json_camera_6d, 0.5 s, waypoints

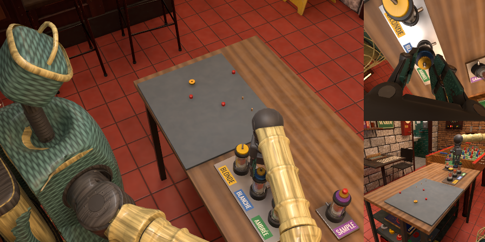R 256 155 1318, 7 64 76, 96 17 -23, 36. Base. Camera 2124, -7 -65 -76
{"arm": {"position": [0.256, 0.155, 1.318], "rotation": [0.274, -0.747, 0.606, 0.959, 0.166, -0.228], "gripper": 0.036}, "base": [0.000, 0.000, 0.000]}

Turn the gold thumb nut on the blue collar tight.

{"arm": {"position": [0.256, 0.155, 1.318], "rotation": [0.139, -0.763, 0.631, 0.988, 0.063, -0.141], "gripper": 0.016}, "base": [0.000, 0.000, -0.001]}
